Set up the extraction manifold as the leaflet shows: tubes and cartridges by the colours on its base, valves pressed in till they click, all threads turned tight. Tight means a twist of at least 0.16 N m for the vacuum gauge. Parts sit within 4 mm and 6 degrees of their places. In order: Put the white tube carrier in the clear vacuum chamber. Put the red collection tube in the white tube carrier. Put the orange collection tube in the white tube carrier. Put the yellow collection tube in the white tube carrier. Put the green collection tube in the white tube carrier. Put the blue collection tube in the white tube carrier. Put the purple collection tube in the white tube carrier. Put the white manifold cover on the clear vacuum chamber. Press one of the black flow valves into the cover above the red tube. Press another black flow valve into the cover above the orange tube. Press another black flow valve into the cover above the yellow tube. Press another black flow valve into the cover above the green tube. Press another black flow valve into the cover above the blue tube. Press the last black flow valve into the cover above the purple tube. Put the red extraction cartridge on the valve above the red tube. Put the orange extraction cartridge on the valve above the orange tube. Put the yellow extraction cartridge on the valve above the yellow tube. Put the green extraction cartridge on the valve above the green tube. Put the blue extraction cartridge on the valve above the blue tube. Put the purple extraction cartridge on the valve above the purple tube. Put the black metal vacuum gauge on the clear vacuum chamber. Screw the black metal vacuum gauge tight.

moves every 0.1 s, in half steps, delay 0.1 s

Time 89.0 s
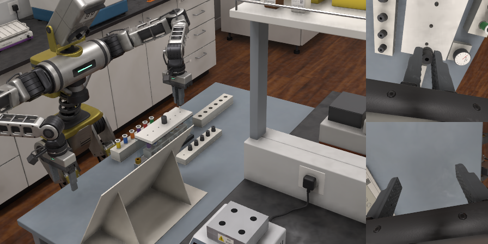C531 R389743560500600500420500561080e318683573 L482730665500600500420500560015e485670737

hold
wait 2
L500502498
L503504497
L503508497
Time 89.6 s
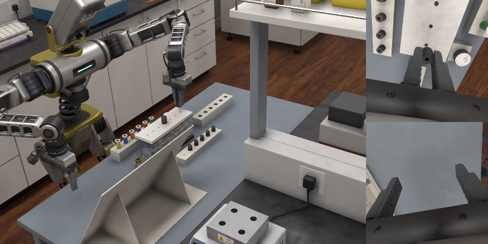C531 R389743560500600500420500561080e318683573 L482731665500600500420500560015e485670737

L500512500
L500516500
L500520500
L500522500
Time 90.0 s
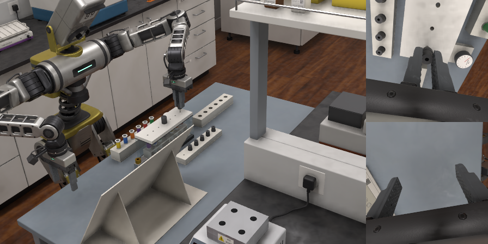C531 R389743560500600500420500561080e318683573 L482734665500600500420500560015e485671737

L500524500
L500526500e500504498
L500526498
hold
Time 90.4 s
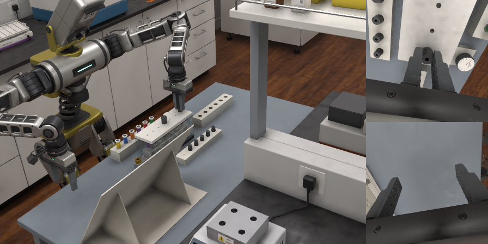C531 R388743560500600500420500561080e318683573 L482737665500600500420501560015e485672737

hold
L500516500500500502500
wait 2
L500510498
L500504498500500502511
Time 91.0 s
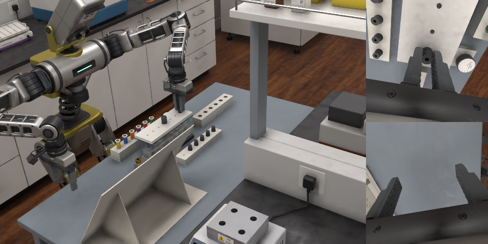C531 R388743560500600500420500561080e318683573 L482738665500600500420500560015e485672736

L500502498
hold
hold
L500496500
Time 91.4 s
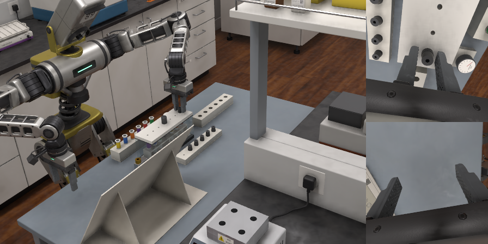C531 R388743560500600500420500561080e318683573 L482738665499600500420500560026e485672736

L500484500
L500468498
L503460486
L507462469
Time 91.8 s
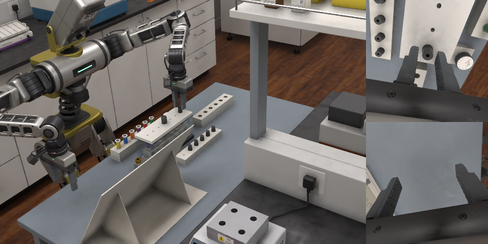C531 R389743560500600500420500561080e318683573 L482734665500600499420500560026e485671737

L514474448
L516492434
L517512428
L517524428
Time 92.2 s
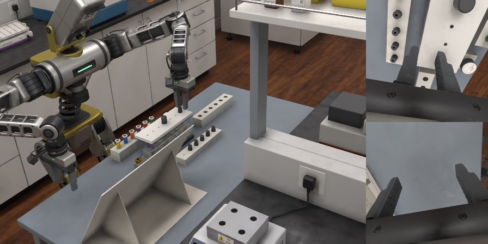C531 R389743560500600500420500561080e318683573 L485729653499600500420499560026e485669727

L519538430
L518550432
L514562442e491528436
L511566453
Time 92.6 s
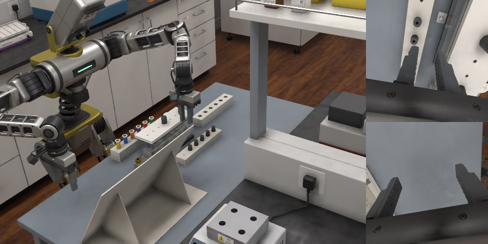C531 R389743560500600500420500561080e318683573 L489738638499600500420499560026e484674711

L507566469
L504562482
L504548493
L500534498
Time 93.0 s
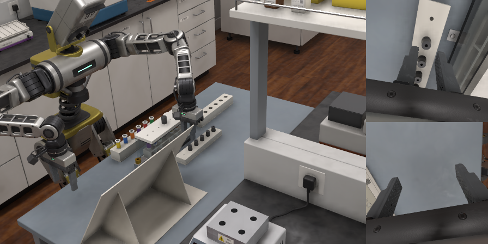C531 R389743560500600500420500561080e318683573 L490752632499600500420499560026e482681703

L500518500
hold
hold
L502514500
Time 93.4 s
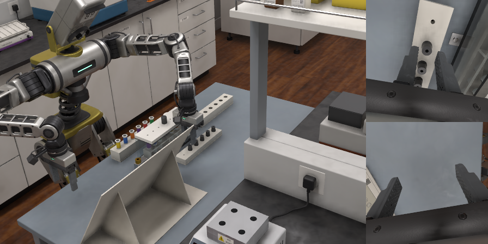C531 R389743560500600500420500561080e318683573 L490755632499600500420500560026e482683702

L502528500
L500532502
L500524500
L500514500
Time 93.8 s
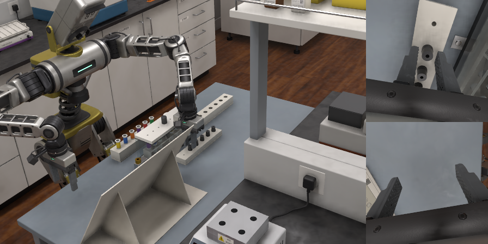C531 R389743560500600500420500561080e318683573 L491761632499600500420500560026e482686701

L500506500
hold
L500500500500500500481
hold
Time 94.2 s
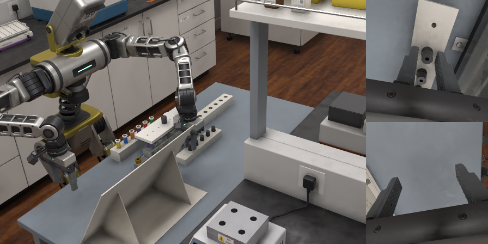C531 R389743560500600500420500561080e318683573 L491762632499600500420500560025e482687701

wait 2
L500498500
L500486500
L500470500
L500448500
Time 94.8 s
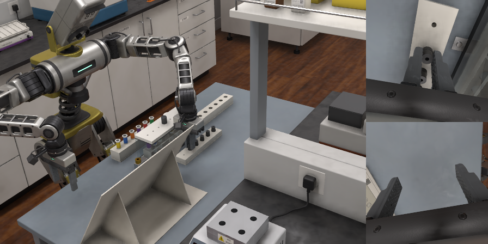C531 R389743560500600500420500561080e318683573 L491760632499600500420500560015e482686702

L498432501
L497420505
L495416513
L487418528
